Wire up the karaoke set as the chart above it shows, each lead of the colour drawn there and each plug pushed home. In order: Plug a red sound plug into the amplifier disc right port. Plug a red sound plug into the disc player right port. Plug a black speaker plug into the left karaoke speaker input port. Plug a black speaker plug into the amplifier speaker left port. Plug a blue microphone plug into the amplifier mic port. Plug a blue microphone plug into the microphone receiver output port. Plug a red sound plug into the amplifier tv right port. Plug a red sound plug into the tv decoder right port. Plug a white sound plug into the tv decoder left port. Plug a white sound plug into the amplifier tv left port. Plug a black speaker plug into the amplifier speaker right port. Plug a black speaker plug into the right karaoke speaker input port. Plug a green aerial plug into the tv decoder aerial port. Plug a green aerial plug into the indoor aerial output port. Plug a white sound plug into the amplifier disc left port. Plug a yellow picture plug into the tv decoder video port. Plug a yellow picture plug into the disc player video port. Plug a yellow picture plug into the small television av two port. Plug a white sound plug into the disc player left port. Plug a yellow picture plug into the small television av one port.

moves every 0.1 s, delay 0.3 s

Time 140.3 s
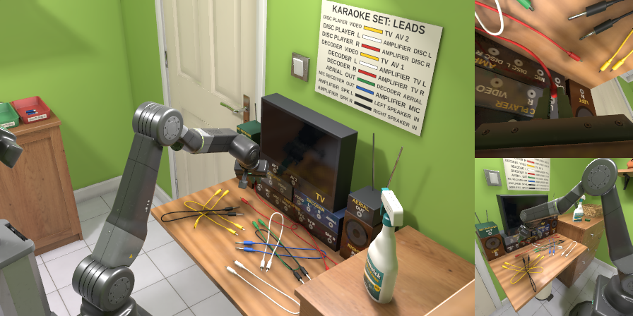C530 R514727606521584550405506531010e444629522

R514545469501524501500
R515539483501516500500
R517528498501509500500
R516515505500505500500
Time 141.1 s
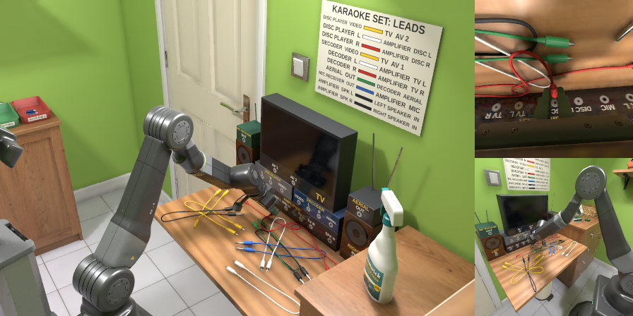C530 R529747586545584531443500582010e451634526

hold
R503498502
R506498505501500500500
R506499505
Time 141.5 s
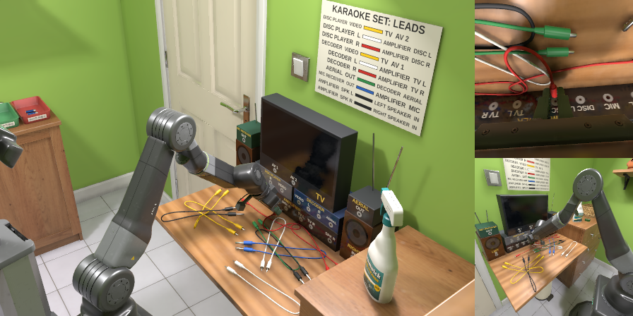C530 R531747587545584531443500582010e452635527

R505499503
R504499503
R503499502
R502499502
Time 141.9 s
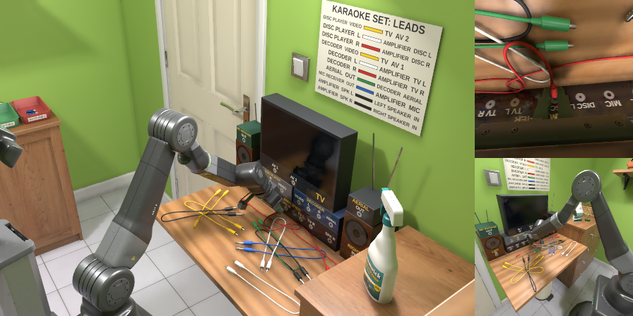C530 R533747588545584531443500582010e453636528

hold
hold
R503499503
R506499505
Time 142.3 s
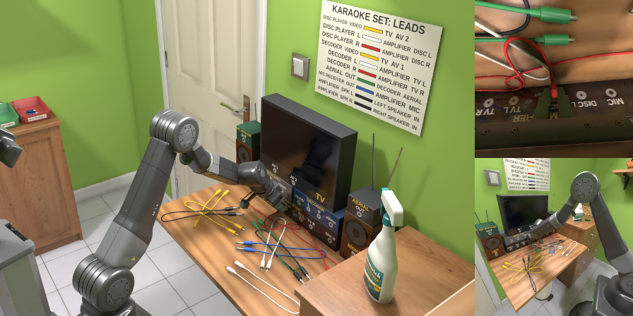C530 R535747589545584531443500582010e454637528

R507499505
R507499506
R509499507
R510499507
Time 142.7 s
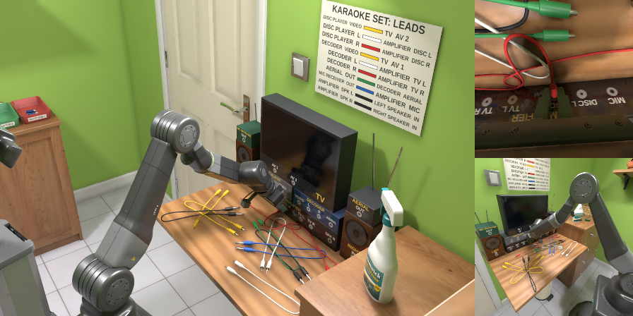C530 R536747590544584530443500582010e455638529

hold
hold
R505499504
R502499502
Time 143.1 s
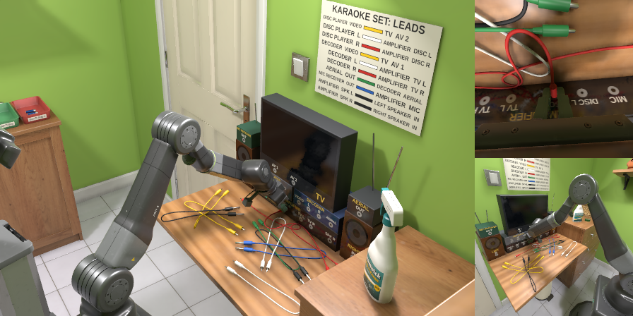C530 R537747591543585530443500582010e456639530

hold
R502499502
hold
hold
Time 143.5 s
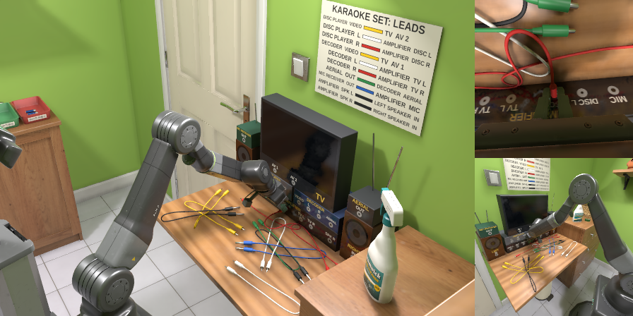C530 R537747591544585530443500582010e455639529

hold
R500499500500500500500
hold
hold
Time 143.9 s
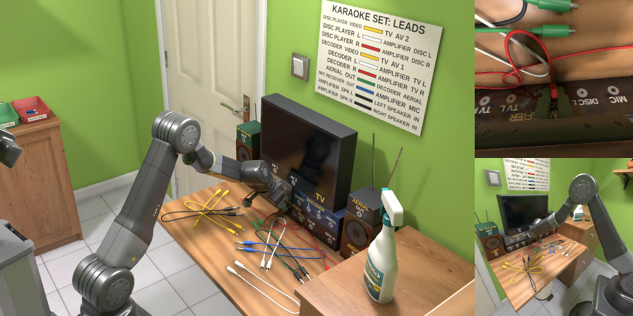C530 R537747591544584530443500582010e455639529

hold
R499499499
R499499499500500500500
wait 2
R499499499500500500511
hold
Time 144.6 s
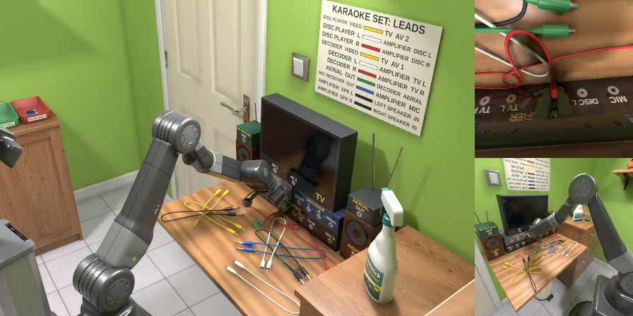C530 R537747591544585530443500582010e455638529

hold
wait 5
R497492498501499499500
R493484496
R484476493501496499500
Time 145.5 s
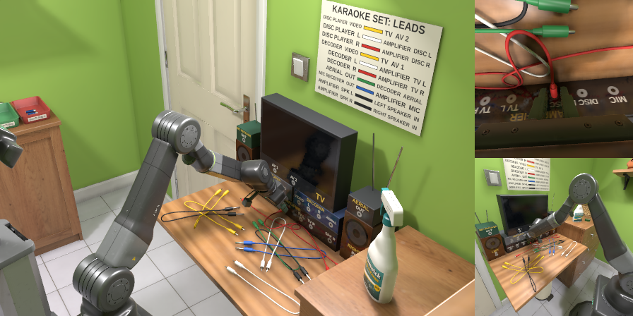C530 R537747591544585530443500582021e455638529

R475471491500491500500
R462467492499481501500
R452467495498472502500
R448468497498466502500
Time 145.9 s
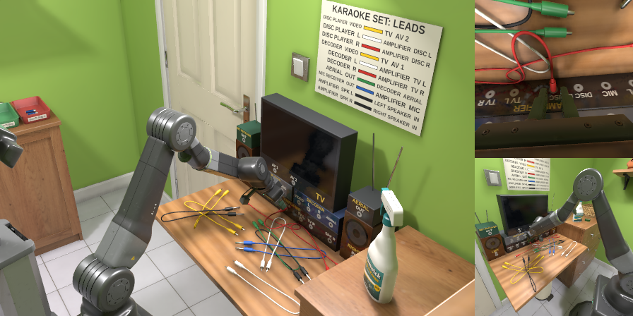C530 R532739588543584533439500579021e449631522

R448471500497462502500
R456482509497459502500
R468497519496456502500
R486516529496456501500
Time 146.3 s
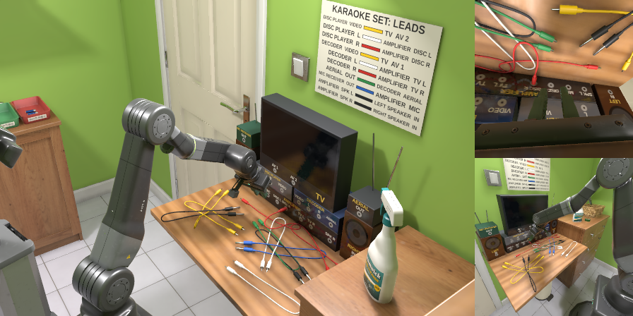C530 R514727586528585544415500552021e440622512

R500529536497459501500
R508534537498463500500
R510532532498468499500
R508524523499478500500
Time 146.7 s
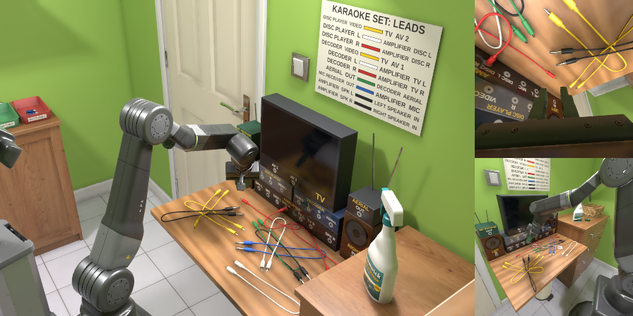C530 R500725594496588547400501490021e442624514

R505515514500486500500
R502506506
hold
R500499499500500500500
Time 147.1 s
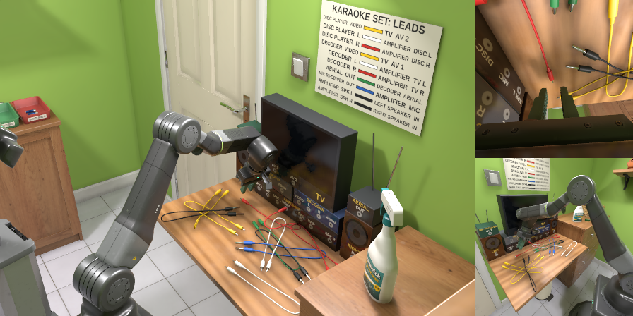C530 R504739608476590537416499446021e456641532

R500499499
hold
R499501500
R497507502
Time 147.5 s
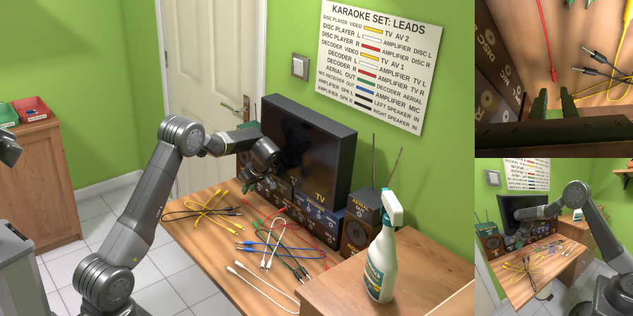C530 R505740610474590535419500441021e458644534

R495515504500501500500
R495522505
R495524504500501500500
R497520502
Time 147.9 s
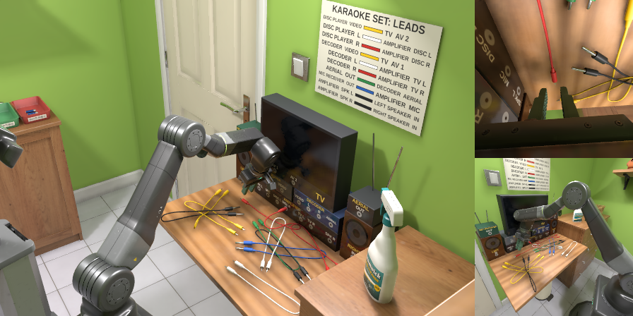C530 R504743611474590535419500441021e458645536

R499513501
R499506500
R499502499
hold
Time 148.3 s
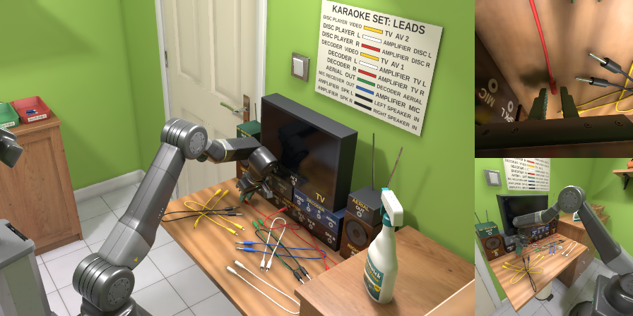C530 R503752613474590535419499442021e459649538

R500499499500500499479
hold
hold
hold
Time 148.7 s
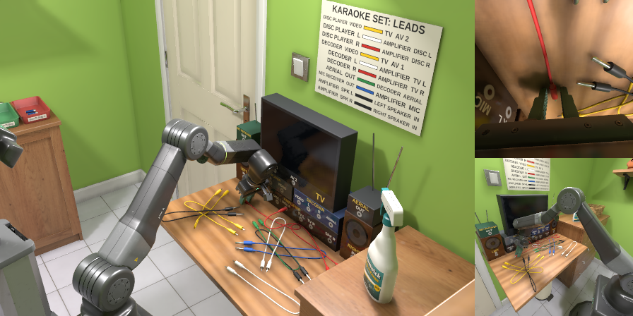C530 R502754613474590536419499442021e459649539

hold
hold
hold
hold
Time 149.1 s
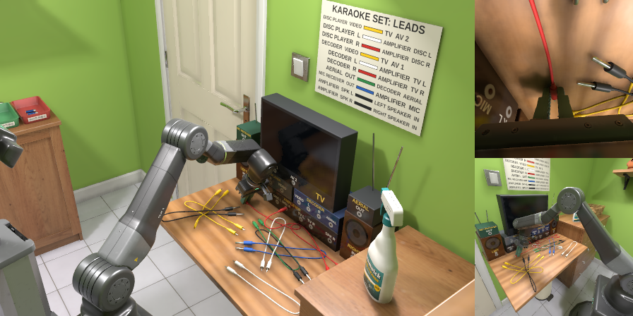C530 R503754613475590535419500442011e459649539

R499492499
R499483499500502500500
R498471496500509500500
R496463492500518500500
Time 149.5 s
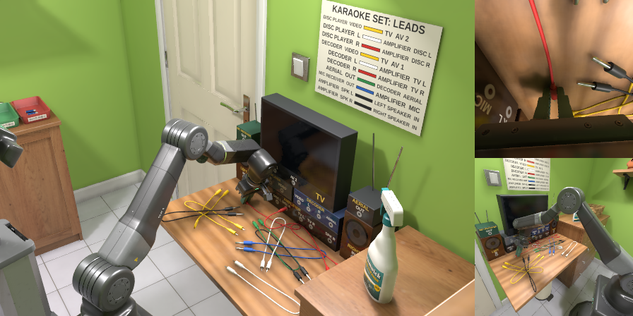C530 R503753613475590535419500442011e459649539

R494463486500529500500
R494469482500538500500
R498474482500541500500
R502479485499542500500
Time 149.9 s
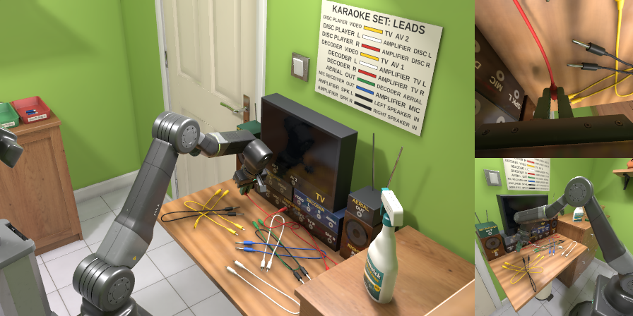C530 R501739609485590541406500467011e451637530

R508486489499543500500
R513492492499543500500
R518497494499543500500
R521501497500540500500
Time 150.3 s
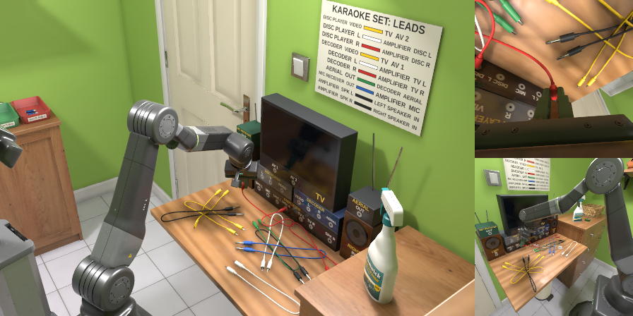C530 R502729603513590541405500530011e440627522

R523506503500530500500
R524509508500519500500
R520507509500509499500
R514503508
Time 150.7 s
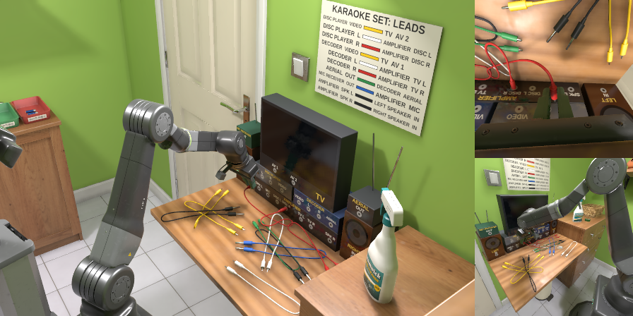C530 R510729601531591529433499574011e439628524

R507500504
R502499500500500500500
hold
hold
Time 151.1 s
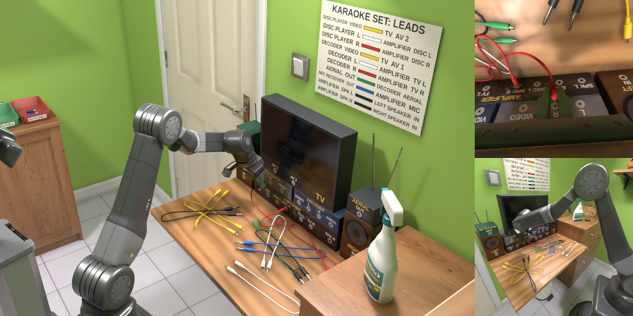C530 R518732606535591524443500582011e443634531

R503499502
R506499504
R507500504501500500500
R505500503
R504499502
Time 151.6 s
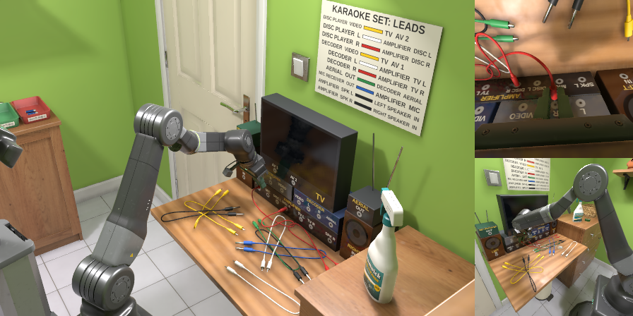C530 R518732606535591524443500582011e444634531

R504498502
R503499501500500499500
hold
R500499500
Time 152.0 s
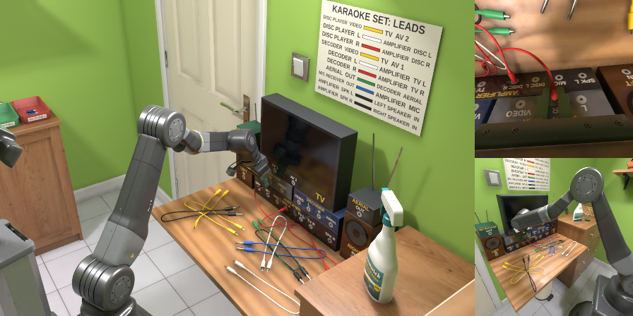C530 R521732608535590525443499582011e446636533

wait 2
R503499502
R505499503
R507499504
R507499505
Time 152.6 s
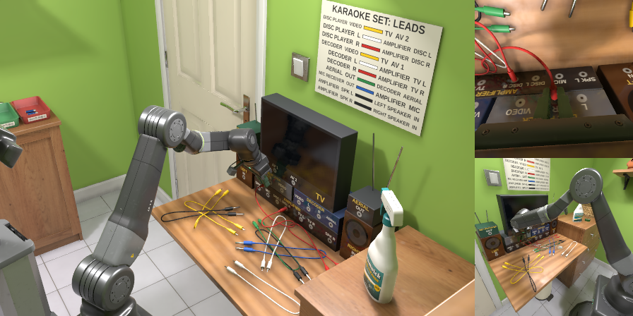C530 R522732608535590524443500582011e446636533

R509499506
R509500506
R507499505
hold
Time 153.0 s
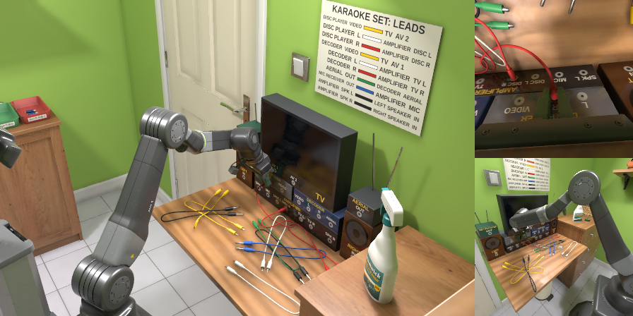C530 R523732609534591524443500582011e447639535

R504499503
R501499501
hold
hold
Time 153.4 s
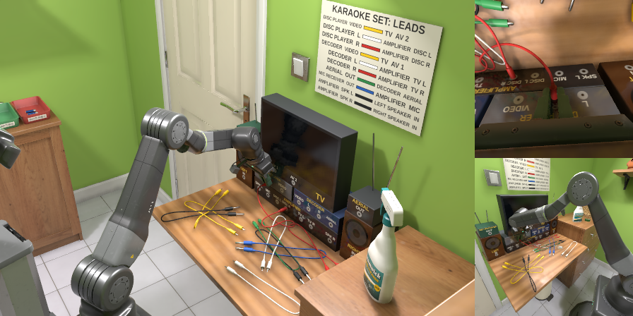C530 R524732610534591523443500582011e448639535

hold
R500499499500500500500
hold
hold
hold
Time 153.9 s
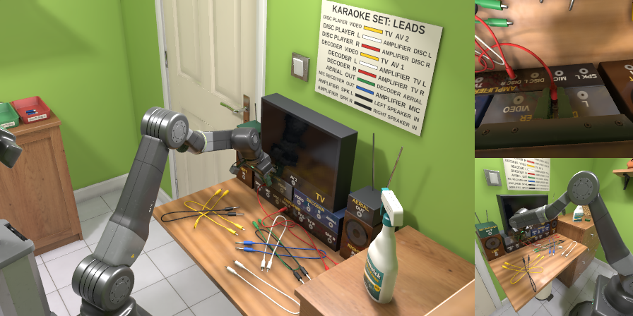C530 R524732610535591524443500582011e447638534

hold
hold
hold
hold
R499499499500500500510
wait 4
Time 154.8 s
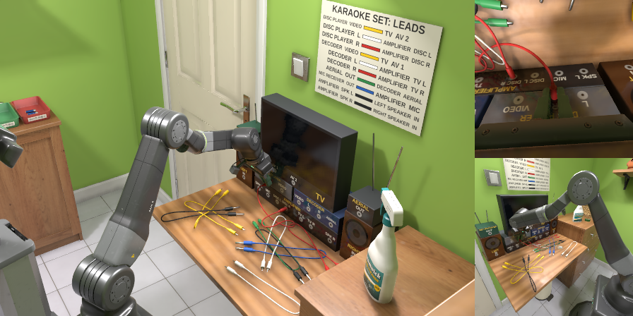C530 R524732610535591524443500582011e447638534

hold
R497492497501500499500
R492485495
R483477491500502500500
R473474488500505500500
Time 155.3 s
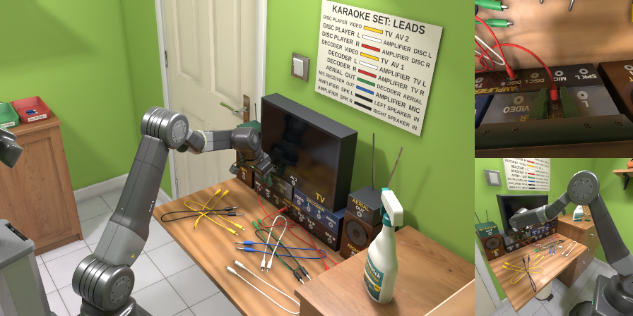C530 R523731609535590525443500582021e446637533

R460477487500510500500
R450487488500514500500
R450509490500515500500
R455529491500514500500
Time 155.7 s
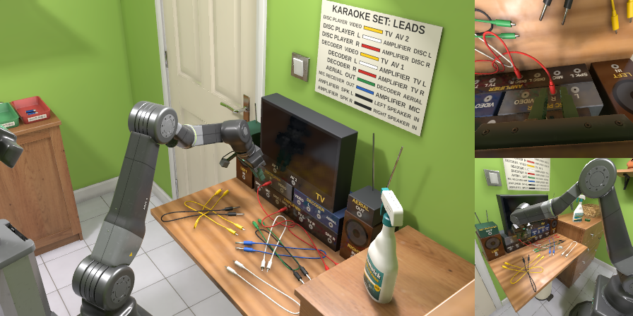C530 R514722605537590523447500585021e441631528

R462539492500512500500
R469539493500509500500
R478530494500506500500
R486519496500504500500
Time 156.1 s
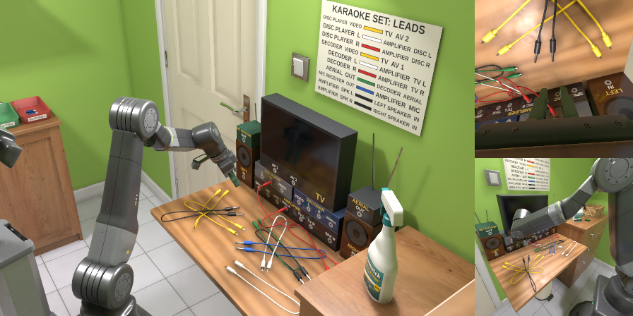C530 R491731601542590514469500595021e428627527

R493508497
R498502498
hold
hold
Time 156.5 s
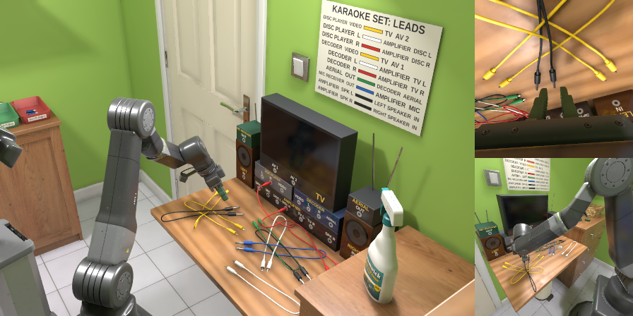C530 R484740599543590510475500597021e427629531

hold
R504507500
R507516501
R509522501
R508524501
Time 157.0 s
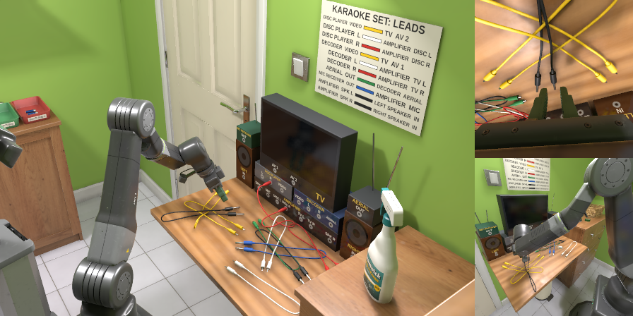C530 R485742599542590511475500597021e427630532

R505520500
R501514499
R500506499
hold
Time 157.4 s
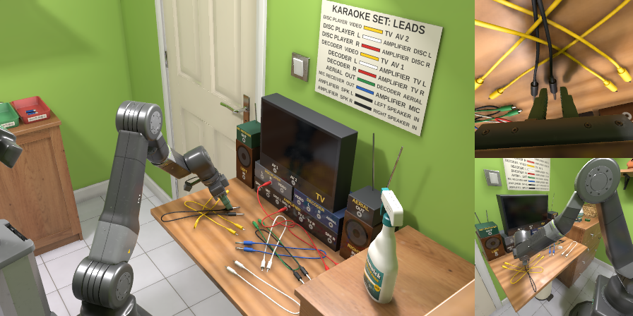C530 R488751600542590510475501597021e430634537

hold
R499499499501501500479
hold
R500500499500500500500
hold
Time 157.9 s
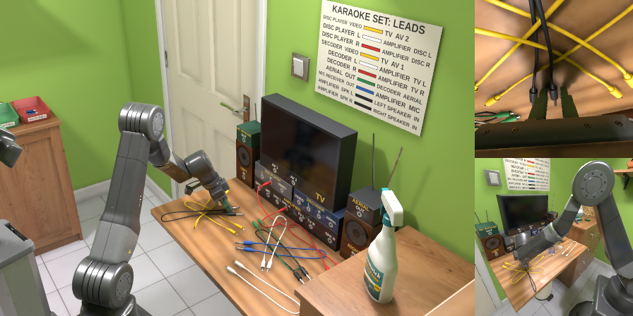C530 R488754600542590511475500597021e431635539

hold
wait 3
R500491499
R500481500
R499467503500499500500
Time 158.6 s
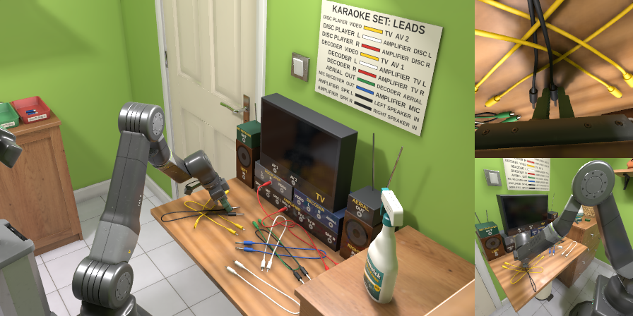C530 R488754600543590511476500597013e431635539

R499457509500497500500
R497453520500493500500
R495458533500489500500
R492476546500485500500
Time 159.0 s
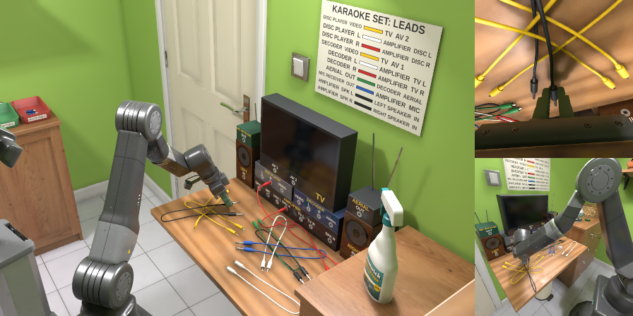C530 R488746601542590511475500597013e429632535

R490498553500482499500
R493523547501484499500
R498540537501489500500
R507540526501493500500
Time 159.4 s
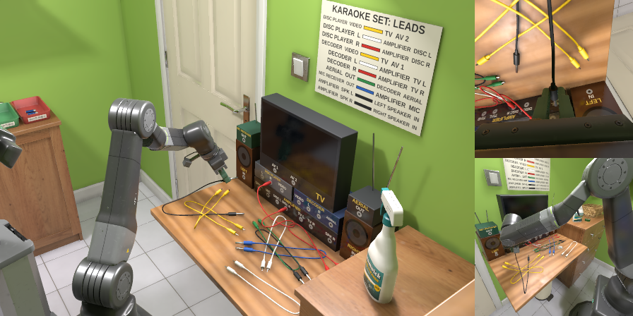C530 R486729615540590517460500592013e427631534

R514530519501496500500
R516517513
R513506509
R508500504
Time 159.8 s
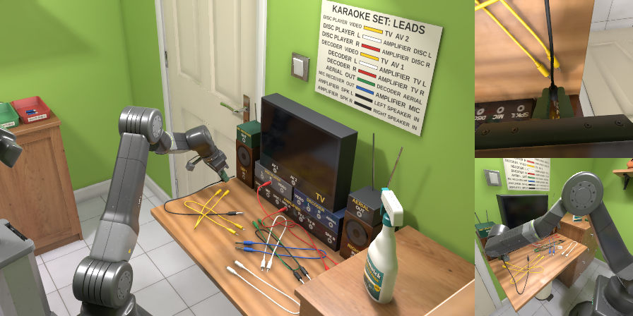C530 R486745634536590525443500582013e431645550

R503499500
hold
hold
hold
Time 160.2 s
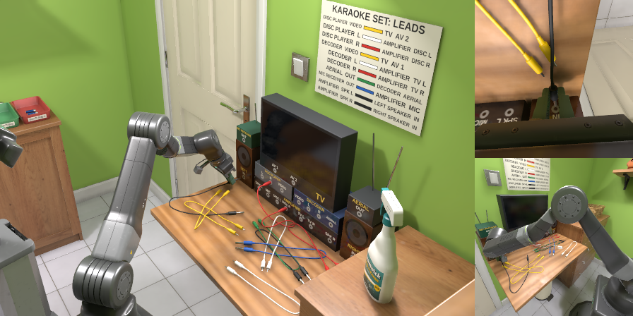C530 R491748638536590525443500582013e433649552

hold
hold
hold
R503499501
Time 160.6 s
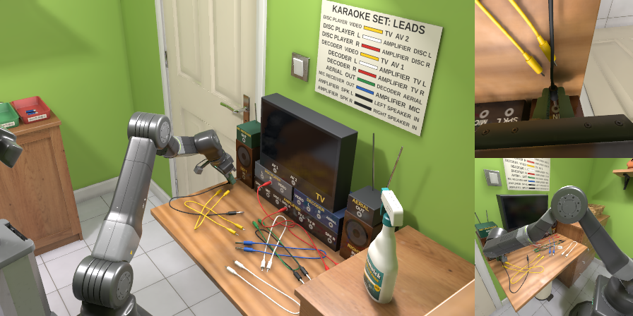C530 R491748638536590525443500582013e433649552

R507499503
R507499503
R506499503
R505498503
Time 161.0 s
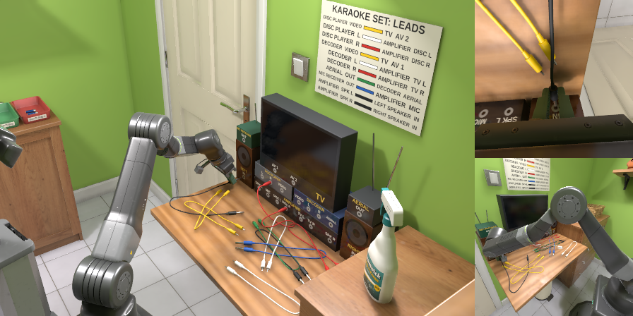C530 R492748638536590525443500582013e433649552

R505499503
hold
hold
hold
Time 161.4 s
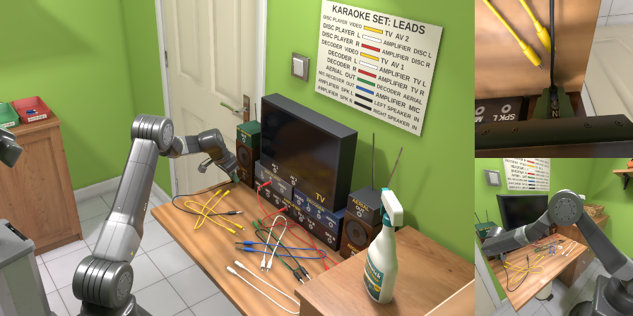C530 R494748640536590525443500582013e434651554

R503499501
R507499503
R508499504
R509499505
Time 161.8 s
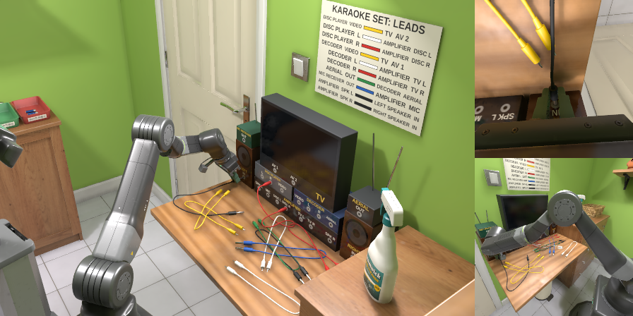C530 R495748641536590525443500582013e435652554

R510499506
R511499506
R512499508
R511499507
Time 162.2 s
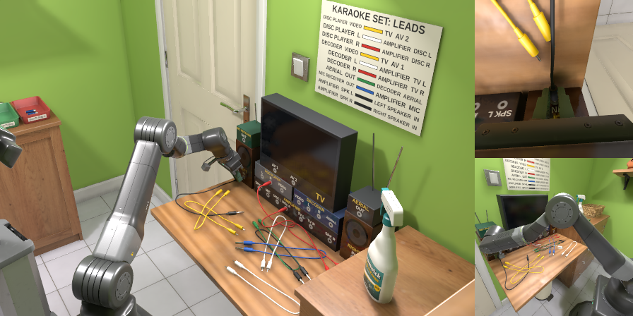C530 R497748642536590525443500582013e436654555

R508499505
R508499504
R505499503
R502499501
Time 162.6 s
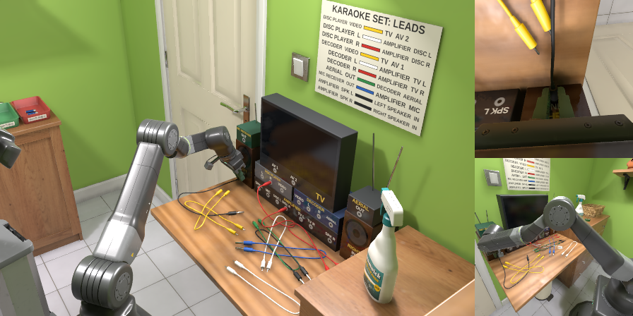C530 R499748644535591524443500582013e438657557

R502499500
R502499500
hold
hold
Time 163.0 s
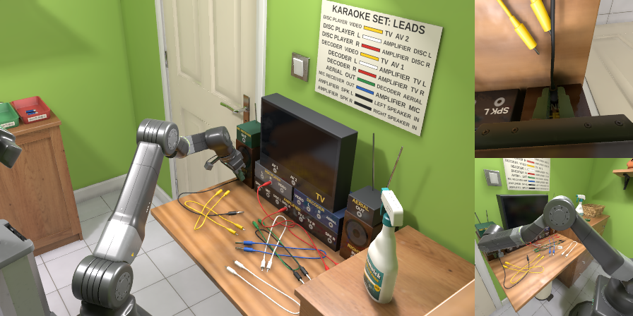C530 R499748644536590525443500582013e438656557

hold
R500499499500500500500
hold
hold
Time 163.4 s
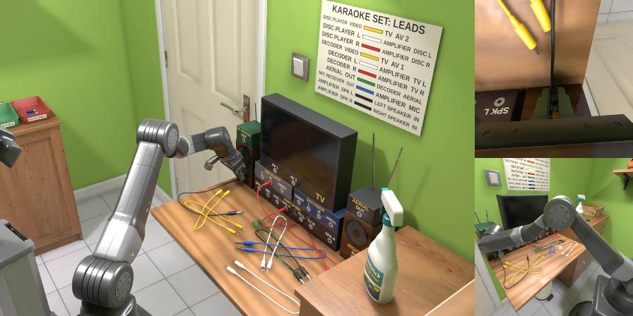C530 R499748644536590525443500582013e438656557

hold
hold
R500499499500500500510
hold
hold
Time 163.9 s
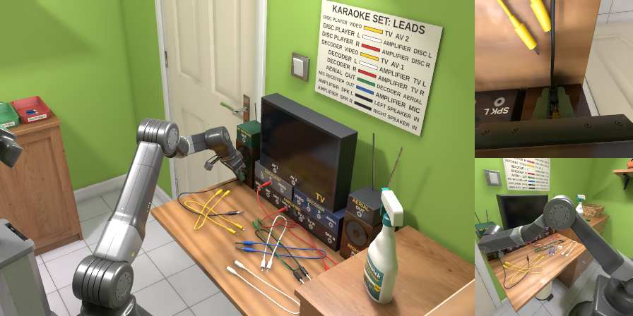C530 R499748644536590525443500582013e438656557

hold
hold
hold
R497492496501500499500
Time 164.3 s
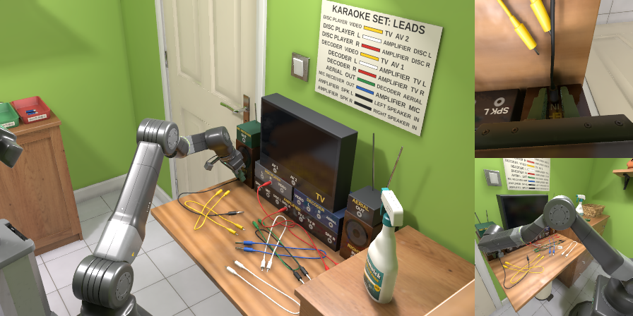C530 R499748644536590525443500582023e437656557

R494485493
R489479483501503500500
R486479470500508500500
R486486455500514500500
R489497443500520501500
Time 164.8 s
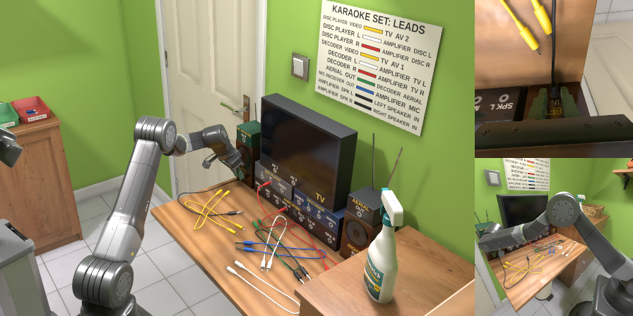C530 R497744642537590525443500582023e436653555

R491501438499522501500
R491501438499522500500
R490501441500521500500
R491502446500519500500
